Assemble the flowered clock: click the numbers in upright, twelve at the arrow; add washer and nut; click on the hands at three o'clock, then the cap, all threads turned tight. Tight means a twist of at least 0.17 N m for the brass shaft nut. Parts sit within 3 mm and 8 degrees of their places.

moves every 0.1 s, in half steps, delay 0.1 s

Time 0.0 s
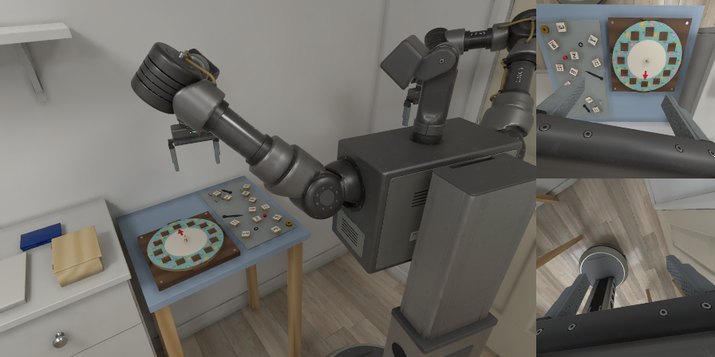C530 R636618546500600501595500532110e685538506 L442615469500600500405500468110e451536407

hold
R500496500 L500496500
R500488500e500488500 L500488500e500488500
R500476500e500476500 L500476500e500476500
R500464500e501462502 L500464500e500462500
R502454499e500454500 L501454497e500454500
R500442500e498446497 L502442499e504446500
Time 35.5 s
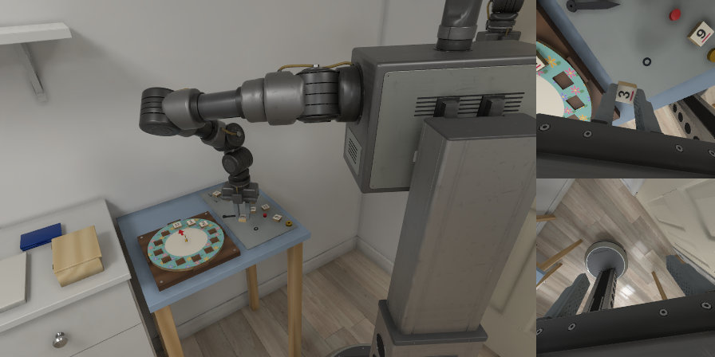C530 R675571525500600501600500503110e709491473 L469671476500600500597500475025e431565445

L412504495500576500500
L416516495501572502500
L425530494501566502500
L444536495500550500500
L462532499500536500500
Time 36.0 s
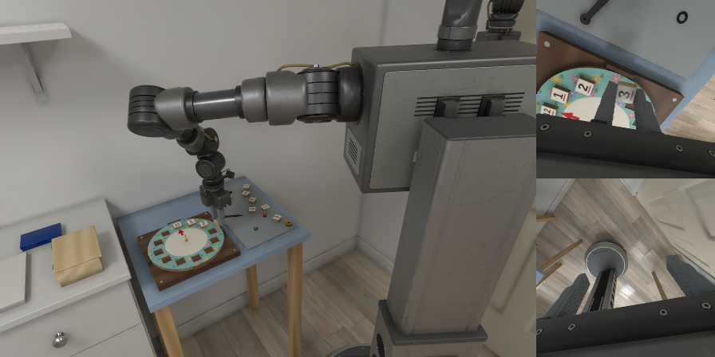C530 R675571525500600501600500503110e709491473 L449674475500600500565500424025e429561435

L481520499500520500500
hold
L499500498
hold
hold
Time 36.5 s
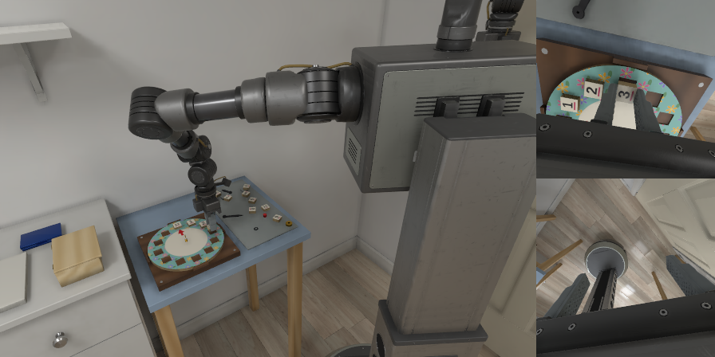C530 R675571525500600501600500503110e709491473 L444678475500600500551500414025e429562436

L502504499
L503510501
L503512501
L500510500
L500508500
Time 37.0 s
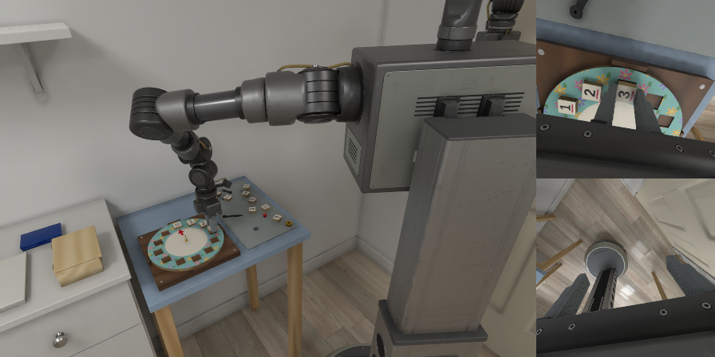C530 R675571525500600501600500503110e709491473 L444680475500600500552500414025e430563437

L500510500
L500514500
L500516500
L500516500
L500520500
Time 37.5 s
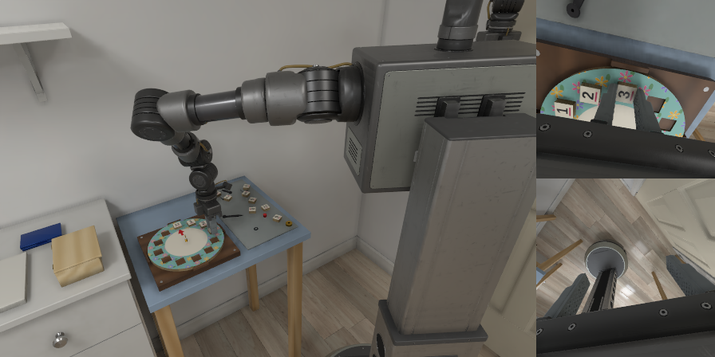C530 R675571525500600501600500503110e709491473 L444682475500600500552500414025e430564438

hold
hold
L500510500
L499500498
L499498498
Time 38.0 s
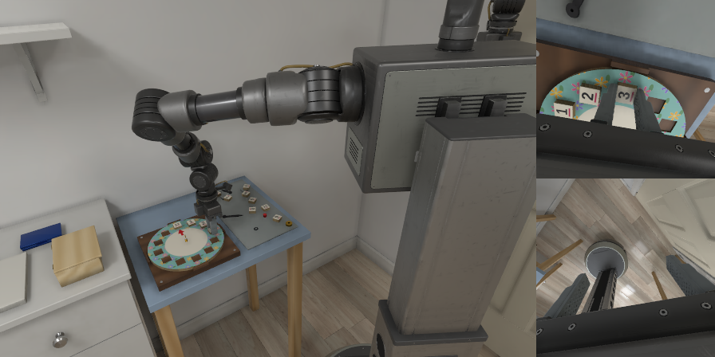C530 R675571525500600501600500503110e710491473 L444682475500600500552500414025e430565438

hold
hold
hold
L502498499500500500511
hold
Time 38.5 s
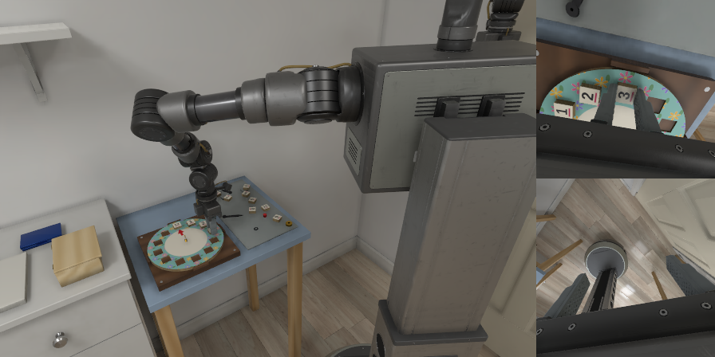C530 R675571525500600501600500503110e709491473 L444682475500600500552500414025e430564438

hold
hold
L500488500
L500470500
L503456510500498500500
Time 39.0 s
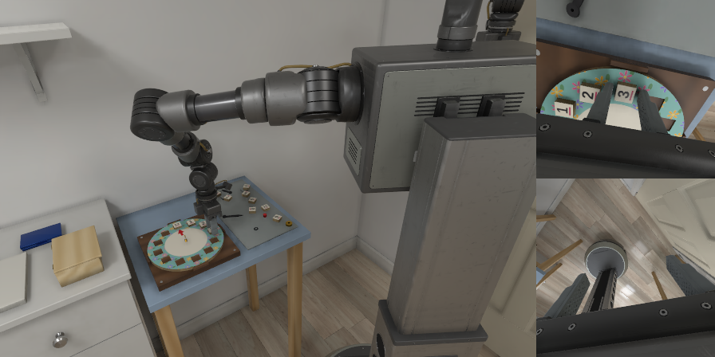C530 R675571525500600501600500503110e709491473 L444680474500600500552500414036e430564437

L509452527500492500500
L517462555500484500500
L528480581499474498500e511508563
L535494605499468498500e519516590
L537498622500464500500e529518608
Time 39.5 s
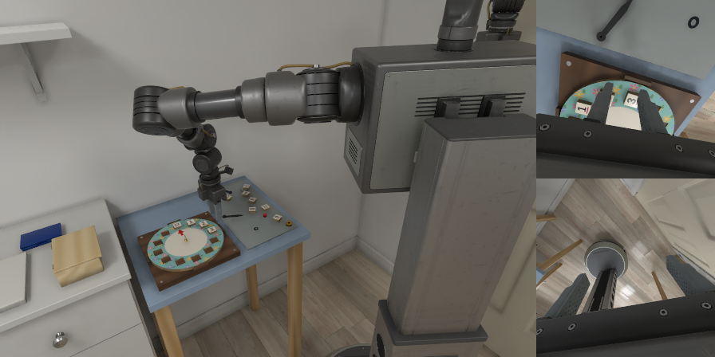C530 R675571525500600501600500503110e709491473 L448672486500600500562500422036e430562440

L539500625500462500500
L542500626501460502500
L541500624501460502500
L545500626500460500500
L542504626500460500500
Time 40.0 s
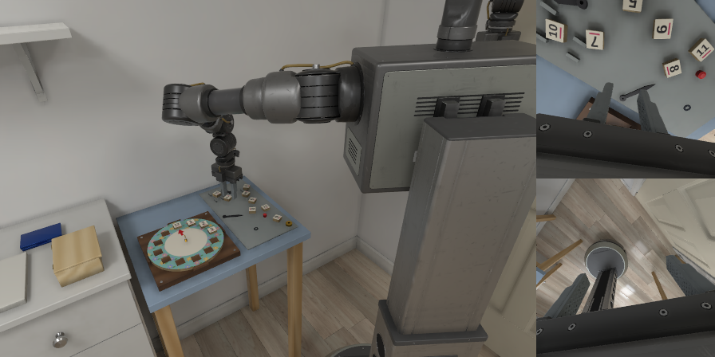C530 R675571525500600501600500503110e709491473 L457672516500600500584500446036e439567466

L543512627500460500500
L540524622501462502500
L537532613501466502500
L528536590501472502500
L522534566501480502500
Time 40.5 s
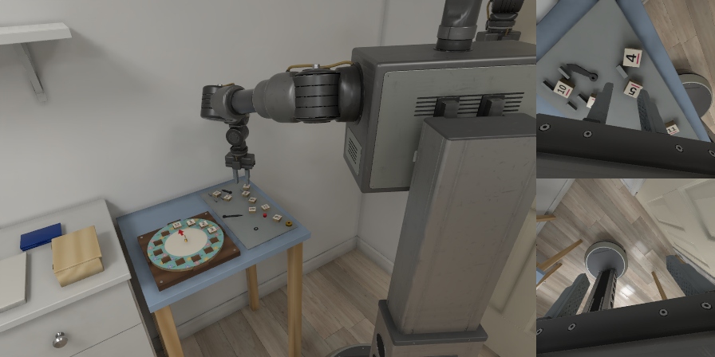C530 R675571525500600501600500503110e709491473 L467677545500600500597500474036e459575491

L511528540501488502500
L504514519
L499504505
hold
hold
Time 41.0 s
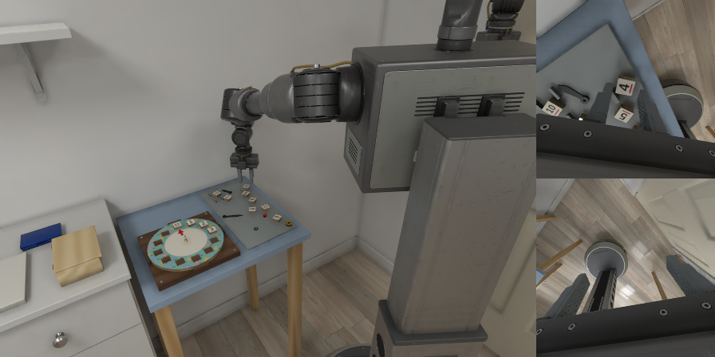C530 R675571525500600501600500503110e709491473 L469681552500600500598500482036e473581500

hold
hold
L500510500500498500500
L500518500
L500524500
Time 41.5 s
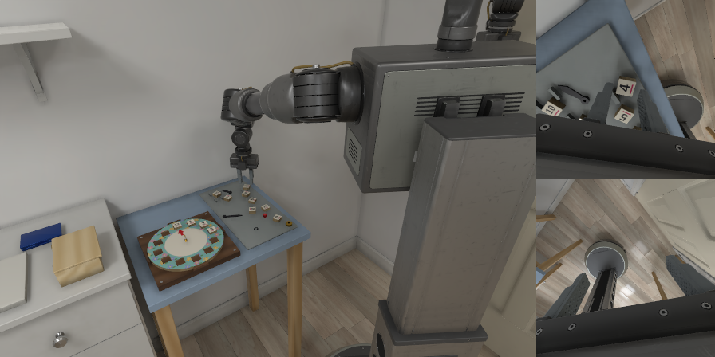C530 R675571525500600501600500503110e709491473 L469682552500600500598500482036e473581500

L501520502
L500514500
L500510500
hold
L500504500500500500464
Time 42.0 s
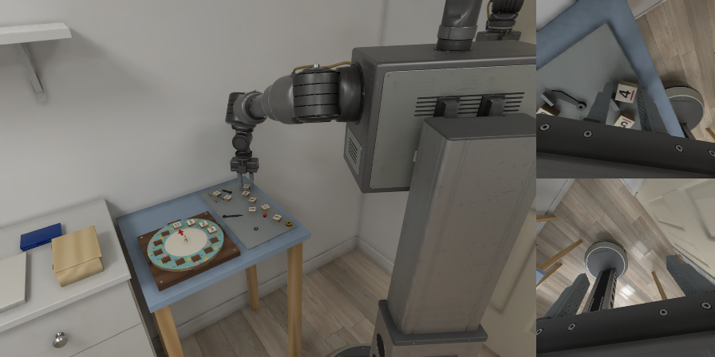C530 R675571525500600501600500503110e709491473 L469686553500600500598500483036e476584501

hold
hold
hold
L500496500
L500478500
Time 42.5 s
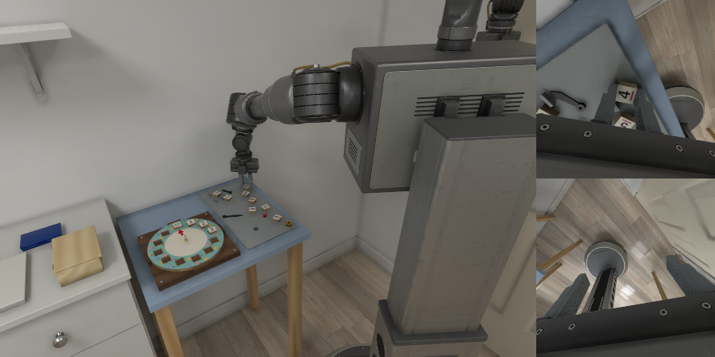C530 R675571525500600501600500503110e709491473 L469687553500600500598500483025e477585501

L500458496
L496442481500506500500
L491438459500510500500
L481442430499518498500
L476452405499524498500e399450420
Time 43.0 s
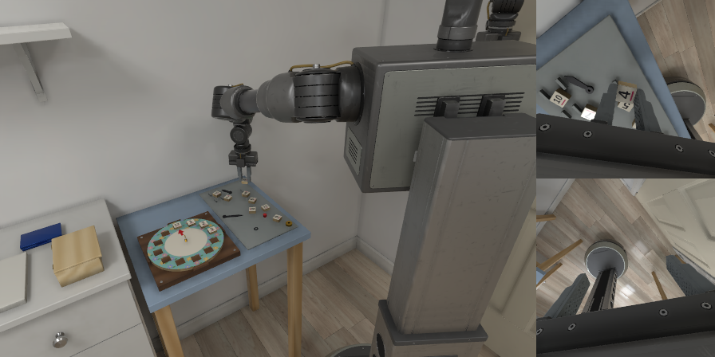C530 R675571525500600500600500503110e709491473 L468676548499600500598501478025e466577496

L472470387499530498500
L472488378499534498500
L469498373499536498500
L470500374499536498500
L469500373500534500500
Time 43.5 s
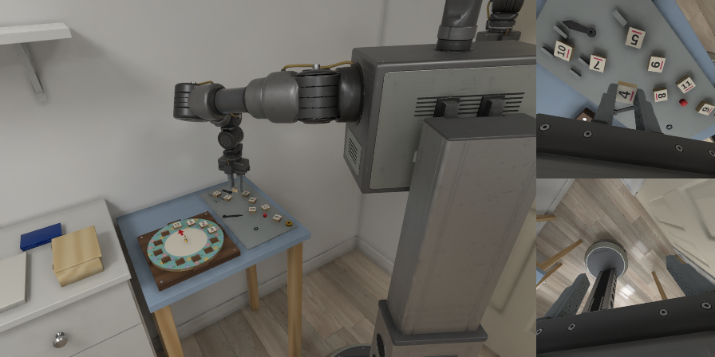C530 R675571525500600500600500503110e709491473 L461670520500600501589500453025e444569475

L469502373498534501500
L469502373498534501500
L470500374499534498500
L471500376499534498500
L471504376499534498500
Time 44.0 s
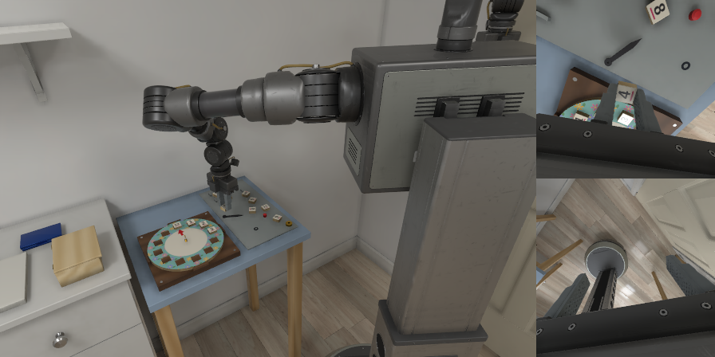C530 R675571525500600500600500503110e709491473 L454670490500600500572500430025e432564449

L472518382500532500500
L475530397500528500500
L479536420500522500500
L485532446500514500500
L491520473500508500500
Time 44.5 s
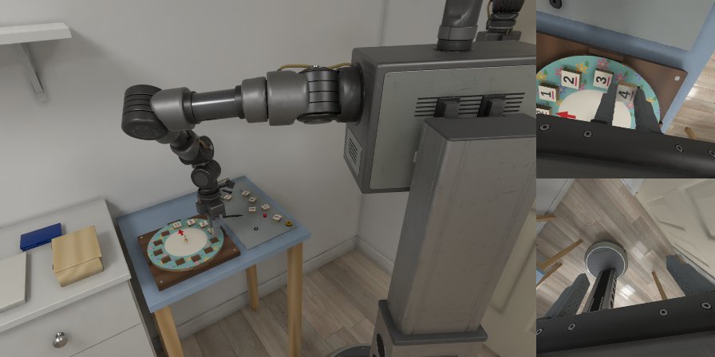C530 R675571525500600501600500503110e709491473 L448676465500600500553500415025e429560430

hold
hold
L502498499
hold
L502502499
L501508497
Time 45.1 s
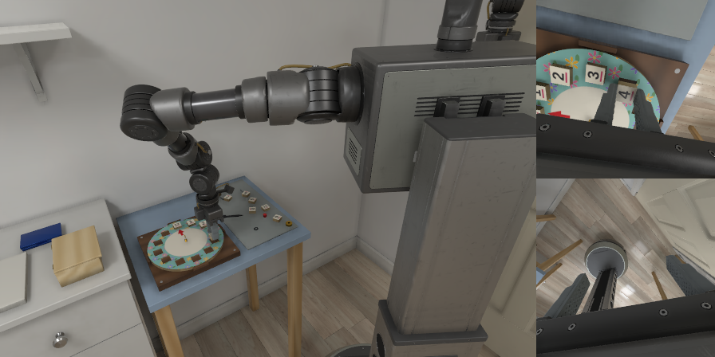C530 R675571525500600501600500503110e709491473 L447678463500600500551500414025e429560428

L501512497
L499512498
L500510500
L500510500
L500510500
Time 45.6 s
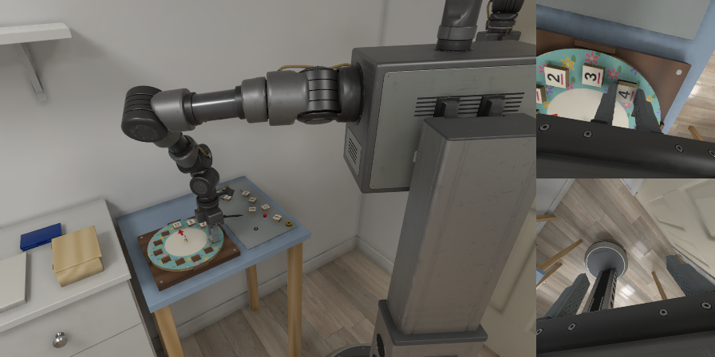C530 R675571525500600501600500503110e709491473 L447680463500600500551500414025e429561430

L500514500
L500516500
L500520500
L500520500
hold
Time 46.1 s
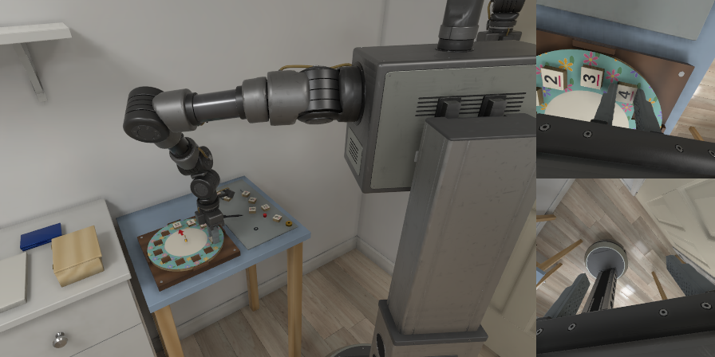C530 R675571525500600501600500503110e709491473 L447682463499600500551501414025e429562431

L500514500
L499504498
L499500498
L499498498
hold
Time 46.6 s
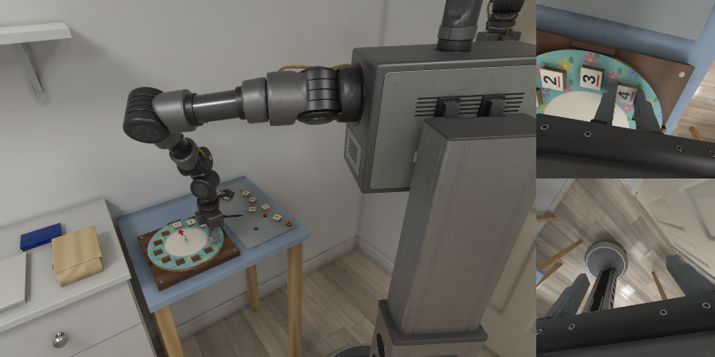C530 R675571525500600500600500503110e709491473 L447682463500600500551500414025e429562431

hold
hold
L500498500500500500511
hold
hold
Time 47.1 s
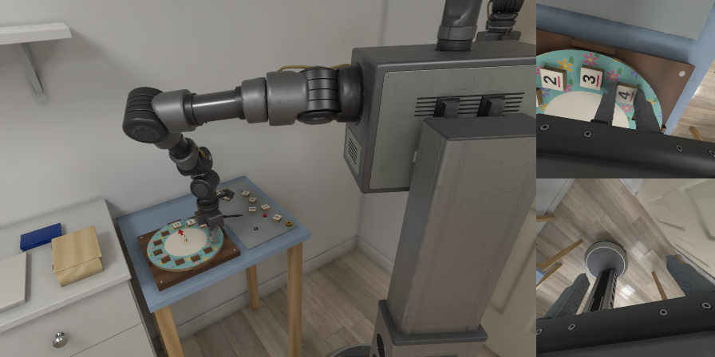C530 R675571525500600501600500503110e709491473 L447682463500600500551500414026e429562431

hold
L502498499
L502482499
L502462503500498500500
L503450514500488500500
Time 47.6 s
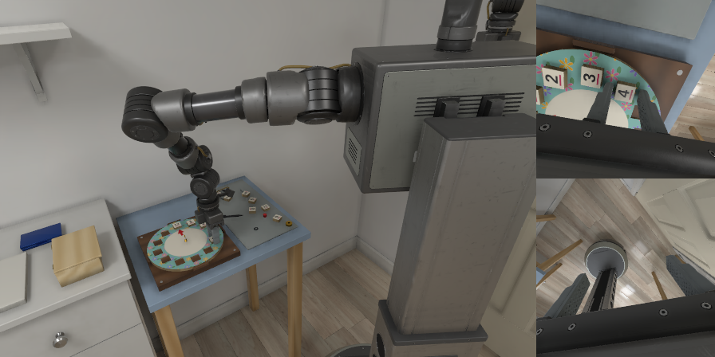C530 R675571525500600500600500503110e709491473 L447680463500600500551500414036e429561430

L510452529500476500500
L514470549499460498500
L519488570499446498500
L524500586500434500500e509522576
L528500593500428500500e514520584
